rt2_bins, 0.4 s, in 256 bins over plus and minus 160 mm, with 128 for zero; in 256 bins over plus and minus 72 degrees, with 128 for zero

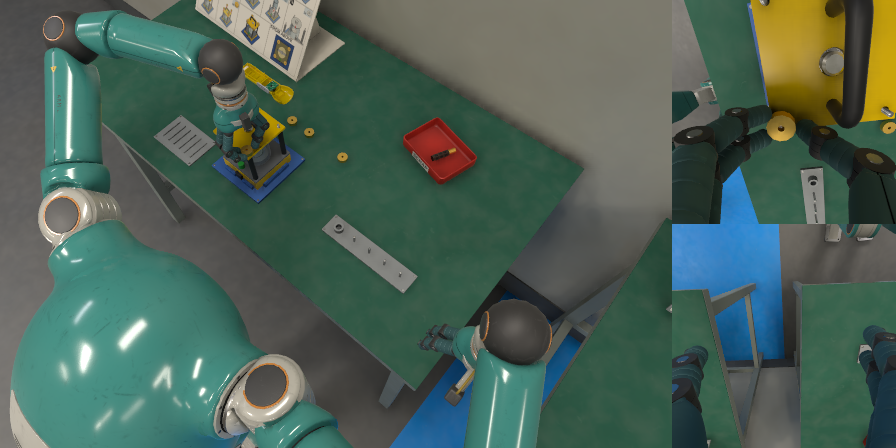R 322 -427 203, 1 1 -100, 0 100 1, 126, tips 0 -75 146, 12 74 147, -12 74 147. L 421 166 153, -1 0 -100, 98 -20 -1, 19, tips 0 18 145, 12 -18 147, -12 -17 146. Base. Camera 97 -376 968, 33 31 -89, 65 -76 -2

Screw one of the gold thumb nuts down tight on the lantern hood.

0 128 128 128 128 128 128 0 128 128 128 128 128 128 128 128 128 127 127 128 128 128 56 255 128 113 120 128 140 122 128 140 122 128 128 128
